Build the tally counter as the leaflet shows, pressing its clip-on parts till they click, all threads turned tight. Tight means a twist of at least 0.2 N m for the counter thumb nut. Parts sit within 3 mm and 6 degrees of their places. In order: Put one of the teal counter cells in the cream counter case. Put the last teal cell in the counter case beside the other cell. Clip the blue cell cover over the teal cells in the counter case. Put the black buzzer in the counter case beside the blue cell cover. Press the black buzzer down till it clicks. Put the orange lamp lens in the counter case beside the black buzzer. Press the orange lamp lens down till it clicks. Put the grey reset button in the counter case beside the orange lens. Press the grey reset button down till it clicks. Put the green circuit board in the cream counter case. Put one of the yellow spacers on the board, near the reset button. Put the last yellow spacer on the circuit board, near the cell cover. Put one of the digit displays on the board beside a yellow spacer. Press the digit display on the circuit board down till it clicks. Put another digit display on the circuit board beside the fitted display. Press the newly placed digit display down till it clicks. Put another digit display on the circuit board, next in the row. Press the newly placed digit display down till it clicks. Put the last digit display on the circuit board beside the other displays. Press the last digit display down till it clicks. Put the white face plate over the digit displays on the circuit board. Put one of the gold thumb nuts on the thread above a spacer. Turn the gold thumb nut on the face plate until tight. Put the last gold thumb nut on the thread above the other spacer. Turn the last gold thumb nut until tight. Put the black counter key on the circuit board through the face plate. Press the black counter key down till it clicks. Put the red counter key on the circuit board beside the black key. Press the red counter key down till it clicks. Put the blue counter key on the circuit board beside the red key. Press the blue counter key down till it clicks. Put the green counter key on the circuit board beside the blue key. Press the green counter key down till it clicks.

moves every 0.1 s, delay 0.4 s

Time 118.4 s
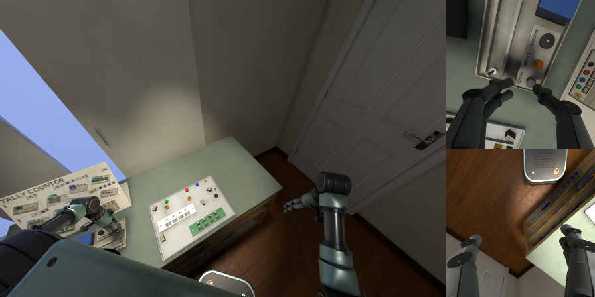C546 R586662311500600500403500523126t500425646i512574647m488574647e571630238 L363703310501600498432502573029t500526648i512480647m488480647e375595249 E514546

hold
B501499500
B507493500
B517481499
B527470499
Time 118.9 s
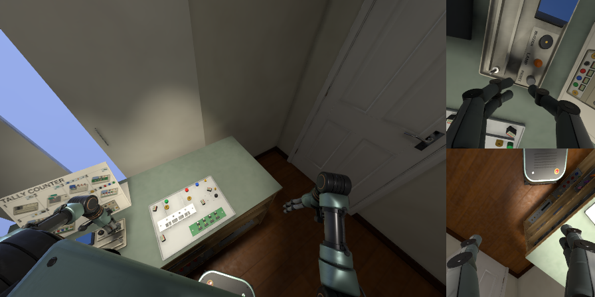C546 R586662311500600500403500523126t500425646i512574647m488574647e571630238 L363701310501600498432502573023t500521646i512480647m488480647e374593250 E514546

B532465499
B530467500
B521476500
B509489500
hold
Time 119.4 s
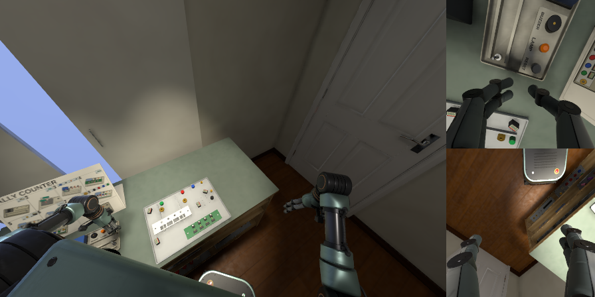C546 R587661312500600500403500523126t500425646i512574647m488574647e573630239 L364701310502600499432502573023t500521645i512480647m488480647e375593250 E514546

hold
hold
hold
hold
hold
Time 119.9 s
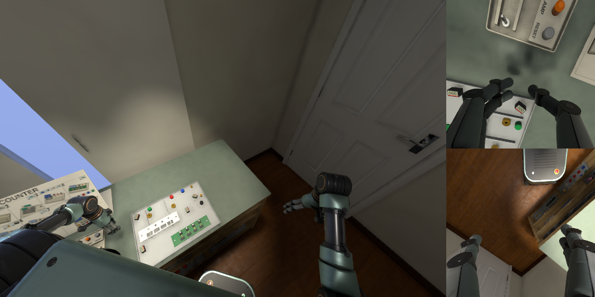C546 R586661311500600500403500523126t500425646i512574647m488574647e570630238 L363701309501600499432502573023t500521645i512480647m488480647e374593250 E514546

hold
hold
hold
L501499499500499500500t500501500i500499500m500499500
L510499500500492500500t500509500i500491500m500491500
